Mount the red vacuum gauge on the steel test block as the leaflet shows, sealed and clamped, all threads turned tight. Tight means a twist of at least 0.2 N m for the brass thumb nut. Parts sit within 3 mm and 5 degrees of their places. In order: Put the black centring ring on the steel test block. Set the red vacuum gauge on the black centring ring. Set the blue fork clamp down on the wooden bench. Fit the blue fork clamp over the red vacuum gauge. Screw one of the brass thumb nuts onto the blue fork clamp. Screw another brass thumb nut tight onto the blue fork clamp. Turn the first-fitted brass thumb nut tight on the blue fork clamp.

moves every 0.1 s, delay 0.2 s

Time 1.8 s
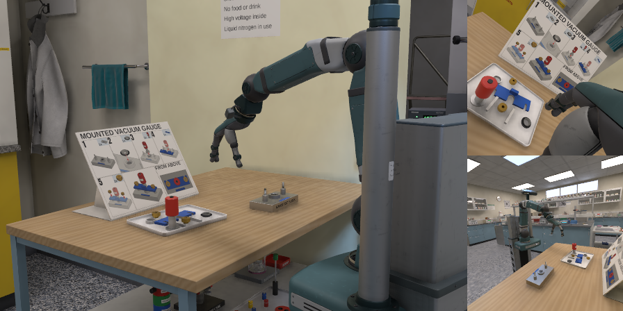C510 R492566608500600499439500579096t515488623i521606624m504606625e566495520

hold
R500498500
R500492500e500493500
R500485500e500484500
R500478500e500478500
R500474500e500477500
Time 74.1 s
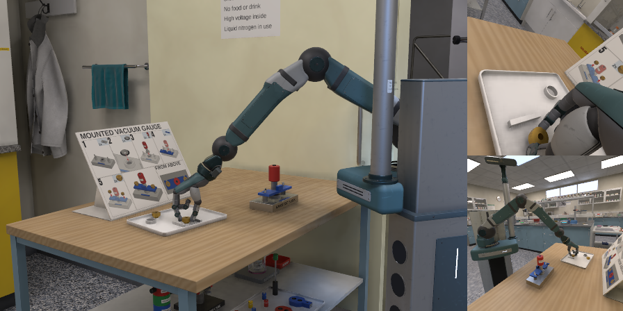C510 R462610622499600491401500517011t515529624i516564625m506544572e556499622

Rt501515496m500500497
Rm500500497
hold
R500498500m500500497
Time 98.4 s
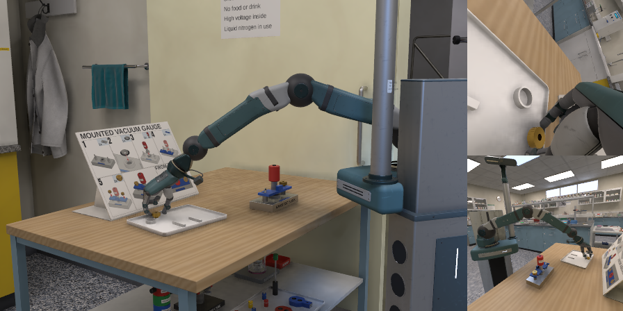C510 R437610637489594532406500467019t515523624i515571625m507543574e546517626

Ri500495500
Rt500499500i500499500
Rt501505499i501495498m500500499
Rt501511497i501489497m500500497
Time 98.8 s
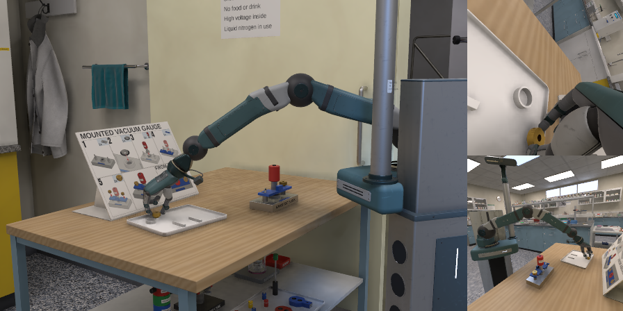C510 R437610637489594532406500467012t515527624i515565626m507543574e546517626

Rt502516495i502486495
Rt501515496m500500497
Rt501515496i502486496m500500497
Rm500500497
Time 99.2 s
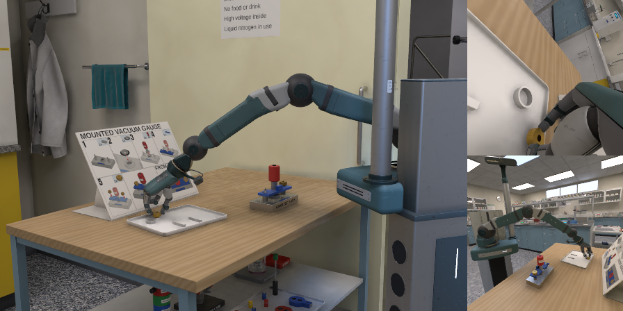C510 R437610637489594532406500467010t515528624i515564625m507544572e546517626

Rm500500497
R501498500m500500497
R504491501
R509483502m500500497
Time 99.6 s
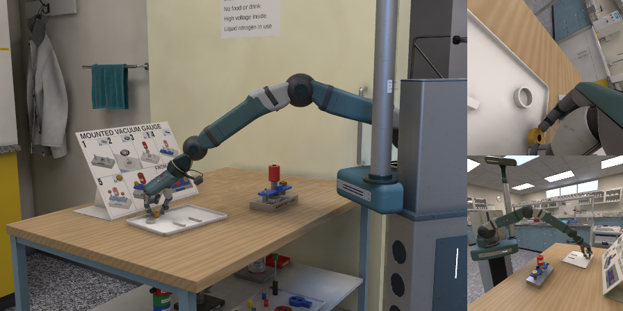C510 R437610637489594532406500467010t515529624i515564625m507544568e546517626

R520482506500501500500
R532487509500502500500m500500497
R542490512500503500500
R549489514500504500500
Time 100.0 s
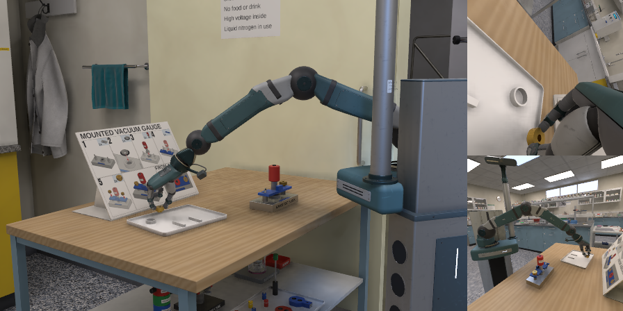C510 R441605638489594533406500467010t515529624i515564625m507544565e550510626

R552488516500504500500m500501499
R552488516500504499500
R552489516500504499500
R552489516500504499500
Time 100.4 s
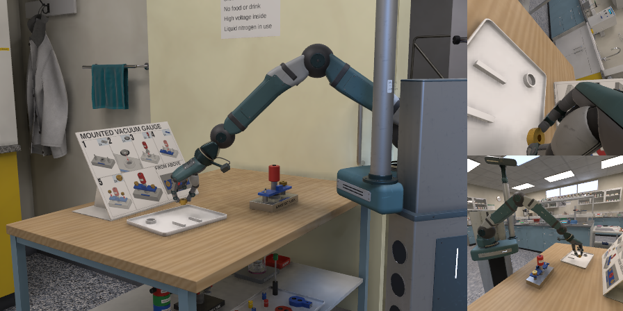C510 R460600643489594533404499472010t515529624i515564625m507544563e560494628

R552489516500505499500
R552489516500505499500
R553489516500506499500
R553488517500506499500
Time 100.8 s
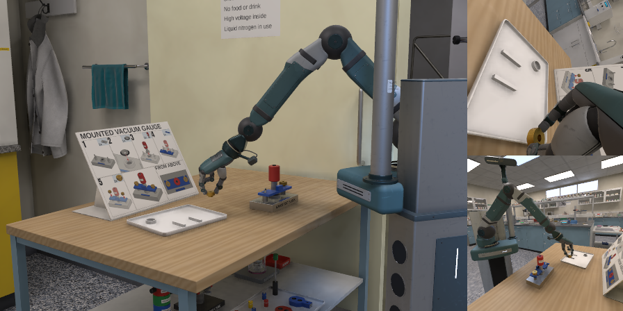C510 R482596649491594533403499477011t515529624i515564625m507545563e573482629

R552488517500506499500
R551489517500506499500
R549490516500507499500
R544492515500507499500
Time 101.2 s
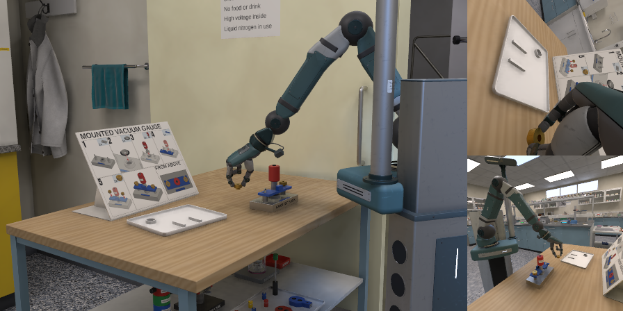C510 R504591654494594534401499485011t515529624i515564625m507545563e588472629

R531499511500505499500
R518506508500503499500
R508507505
hold
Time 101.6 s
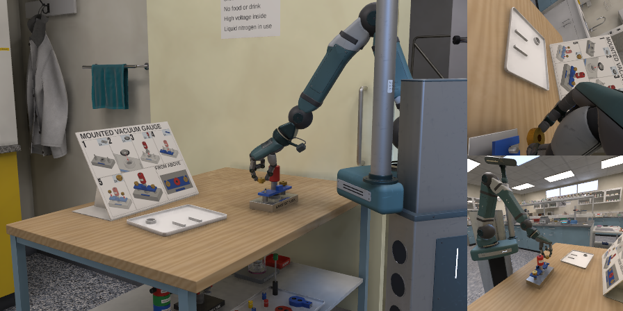C510 R521588659497594534400499493011t515529624i515564625m507545563e600467628

hold
hold
R500505501
R500510501501499500500
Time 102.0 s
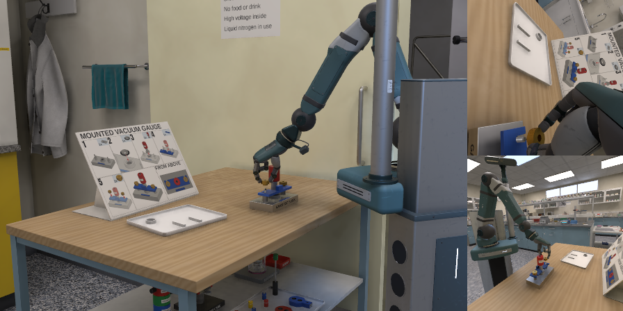C510 R523590660498594534400500495011t515529624i515564625m507545563e600467629

R500510500
R500508500
R500506500
R500505500
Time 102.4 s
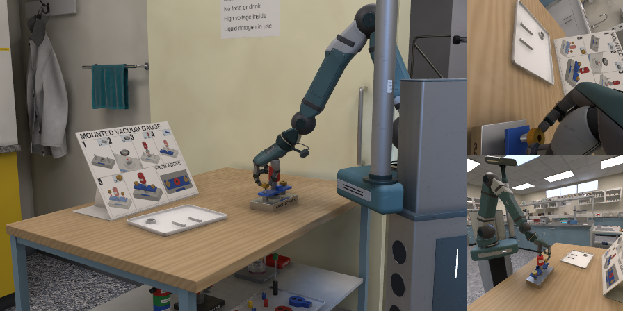C510 R523593660498594535400500494011t515529624i515564625m507545563e597469630

R500503500
R500501500
hold
hold
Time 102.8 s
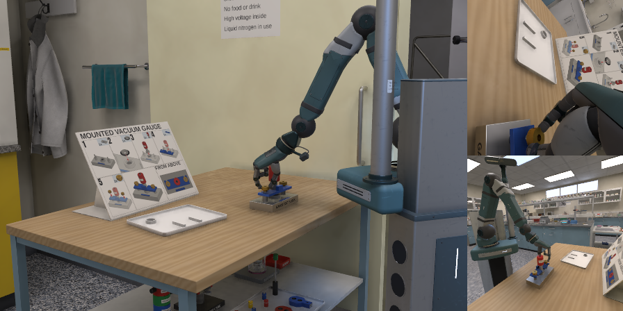C510 R523595660498594535400500494011t515529624i515563625m507545563e595469631

R500500501496505500500t500508498i501493498
R500501502493509501500t500501500i500500501
R500501503491512501500t500498500i500502500
R500501503490512501500t501497500i500502500
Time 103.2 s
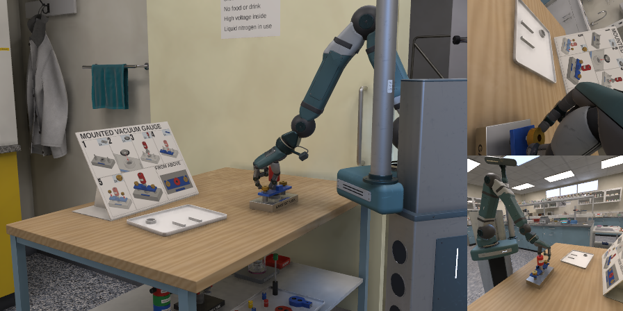C510 R523595660499595532400500498011t515528624i515564625m507545563e595469631

R500501502490513501500
R501501502491513501500i500501500
R501501502491512501500i500502500m500499503
R500500504492512501500
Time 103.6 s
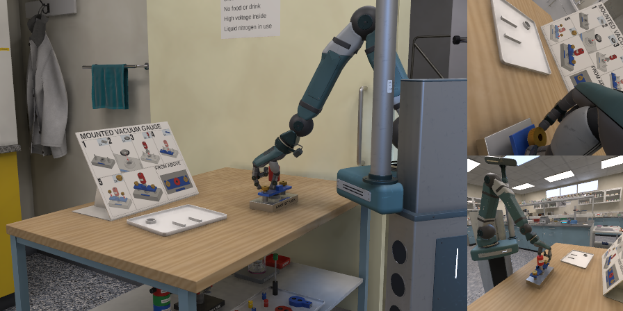C510 R523596660502598518401499516015t516525624i515566625m507545563e595470631

R497500513495510501500
R492500519498506501500m500500504
R487501505500500500500t499501500m499500505
R485500484500495500500
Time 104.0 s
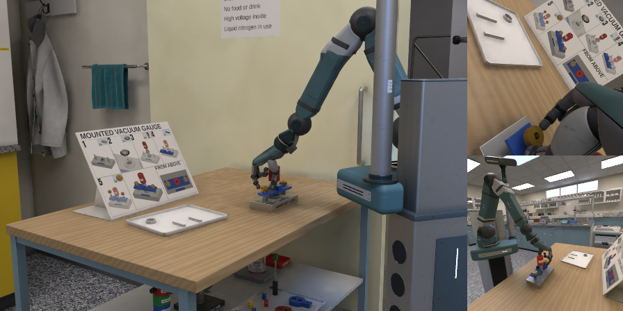C510 R523596663503600509405500531017t516524624i515568625m507544566e595470633

R496499472500493500500m500500502
R509499473500495500500t510510500m500500501
R520500488500499501500t511514499
R525500504500503500500t504506500m500500502
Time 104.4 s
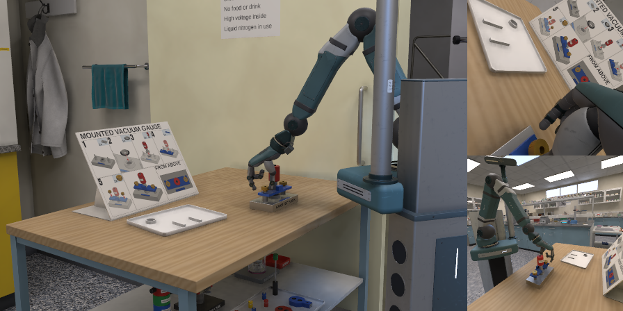C510 R520596658503600509403500525022t511519625i515568626m506543570e593471632

R518500520500506500500t499500500m500500502
R506501529500507500500t498498500m500500502
R493501527i499490498m500500502
R482500516i500491498m500500501
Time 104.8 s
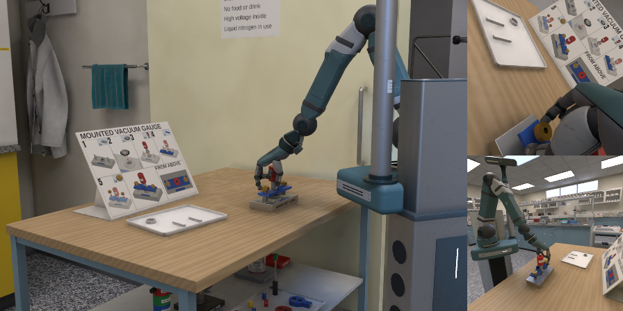C510 R527596660502600509405499530018t516527624i516577627m506543572e597469631

R477500496500497499500t500499500i500498500m500500501
R481501480500493500500
R495500472500493500500i500501500
R509499473500495501500t511508500i500501500
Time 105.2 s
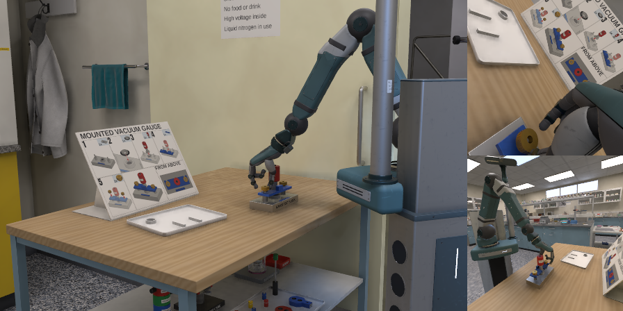C510 R520596664503600508405501530019t509521624i515567625m506543573e593471634

R519499486500499501500t511512500
R525500504500504500500t504505500
R519500521499507500500t500501500m500500501
R506501529500508499500t498499500
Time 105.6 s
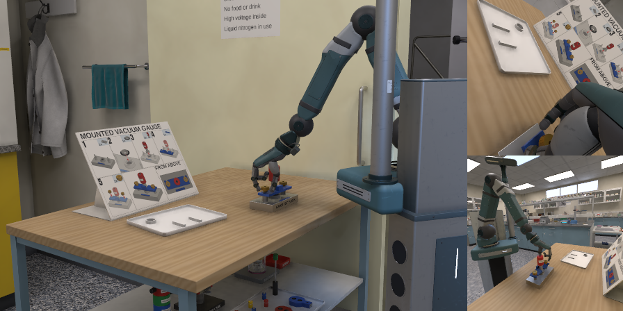C510 R525596656502600509403500525015t517526624i515568625m506543573e595469631

R493502526i499490499
R481500516500501500500i500491499
R476500496500497500500i500497500
R481500480500493500500i499500500
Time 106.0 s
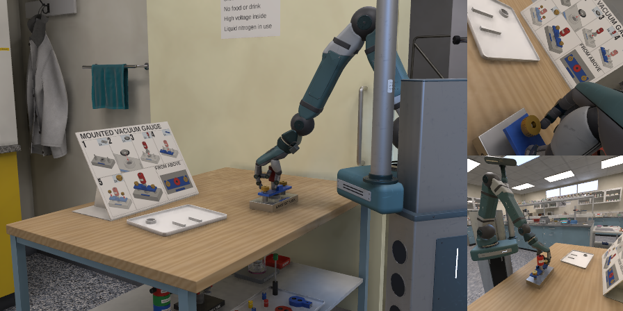C510 R525596665503600508405500533015t515526624i515569626m506543574e596470633

R496500472500493500500i500501500
R509500473500495501500t511508500
R519500486500499501500t511512499
R525500504500503500500t504505499
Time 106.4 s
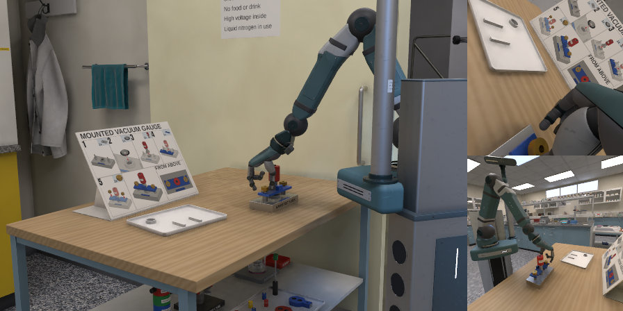C510 R520597658503600509403500525022t510519625i515568625m507543574e592471632

R519500521500507500500t500501500
R506500529500508500500t498499501
R493501527i499490499
R481500516t499499500i500491499
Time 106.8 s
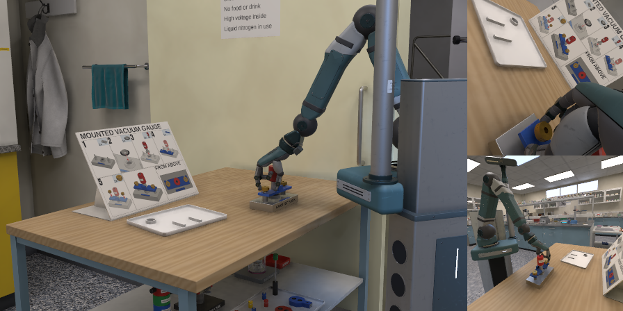C510 R527596660502600509405499530019t516527624i516577626m506543574e597469631

R476500496500497500500i500498500
R481500480500493500500
R496500472500493500500i500501500
R509500473500495500500t511508500
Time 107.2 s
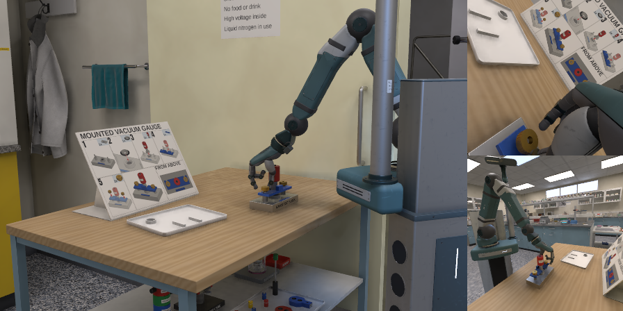C510 R520597664503600509405500530020t509520625i515567626m506543574e593471634

R519500486500499500500t512513500
R525499504500504500500t504505500
R519500521500507500500t500501500
R506501529500508500500t498498500
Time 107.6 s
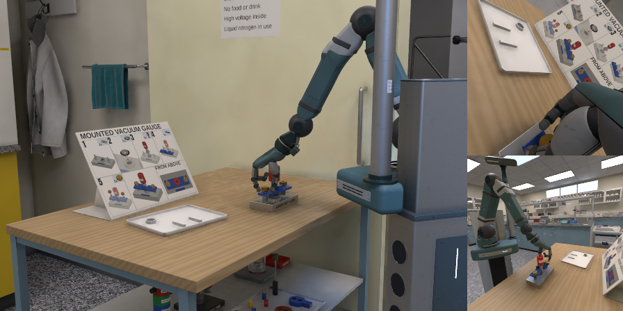C510 R524597656502600509403500525014t517526625i515568625m506543574e595470631

R493501527i499490499
R481500516500501500500i500491499
R477500496500496500500i499498500
R481500480500493500500
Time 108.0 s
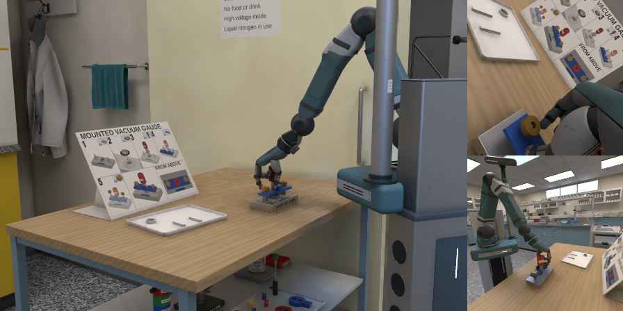C510 R525597665503600508406500533016t516525625i515569626m506543574e595470633

R496499472500493500500i500501500
R508500473500495500500t510508500
R519500486500500501500t510513499
R525500504500504501500t503505499
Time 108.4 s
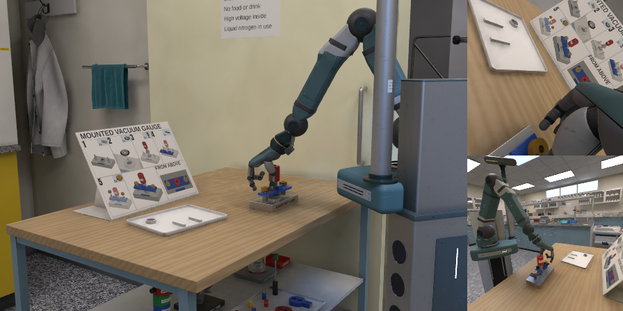C510 R520597658503600509403500525022t511519625i515568626m506543574e592471632

R519500521500507500500t500501500
R506501529500508499500t498499500
R493501527i499490498
R481500516500501500500t499499500i500491498
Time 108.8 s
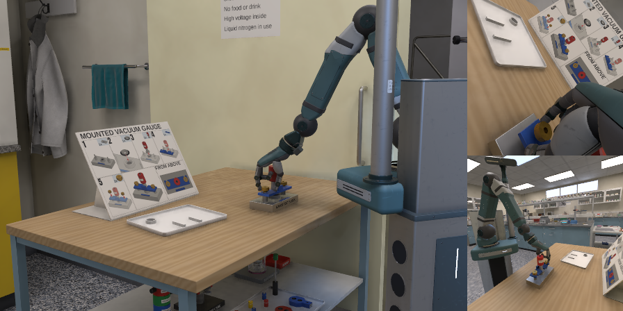C510 R527597660502600509405499530019t516527624i516577627m506543574e597469631

R477500496500496500500i500498499
R481500480500493500500i500501500
R496500472500493500500t503502500
R509500472500495500500t511507500
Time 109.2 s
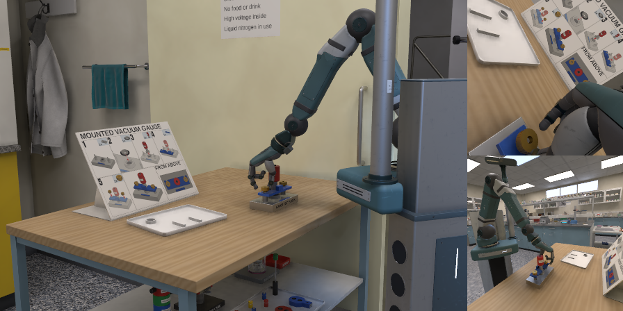C510 R520597664503600509405500530019t509521624i515567625m506543574e593471634

R519500486500500501500t512512500
R525500504500504501500t504505500
R519500521500507500500t500501500
R506500529500508499500t498499500i499498500
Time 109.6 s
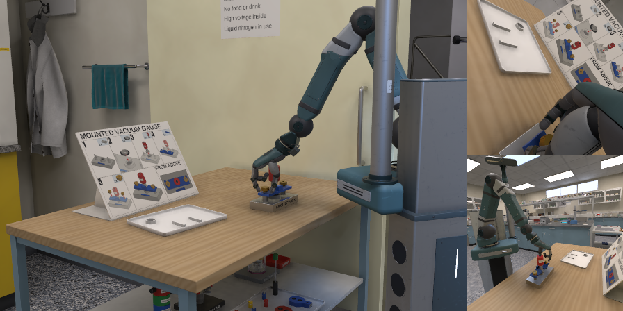C510 R525597656502600509403500526015t517526624i515568625m506543574e595470631

R493501527i499490499
R481500516500501500500i500491499
R476500496500496500500i500498500
R481500480500493500500
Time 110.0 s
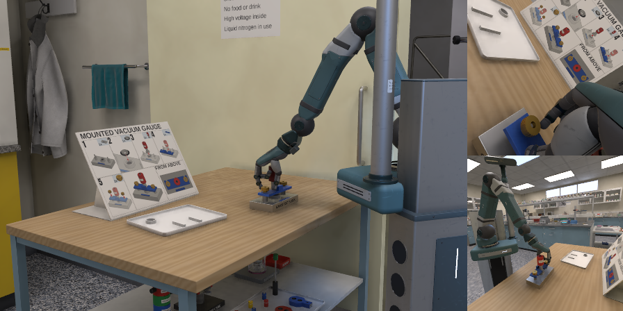C510 R525597665503600508406500533015t515526625i515569625m506543574e595470633

R496500472500493500500
R509500473500495500500t511508500
R519500486500500501500t512512499
R525500504500504501500t504505499
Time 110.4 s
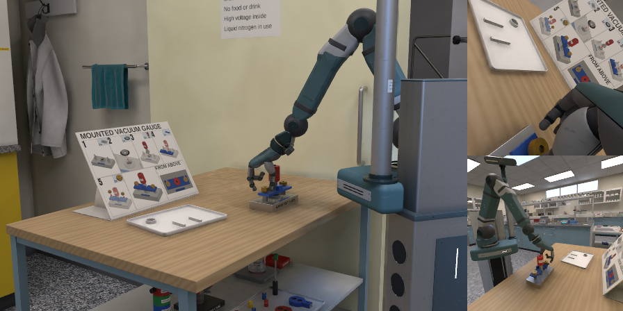C510 R520597658503600509403500525022t510519625i515568625m506543574e592471633

R519500521500507500500t500501500
R507500527500507499500t498499500
R497501515499503499500i499490498
R489500498500498500500i500491498
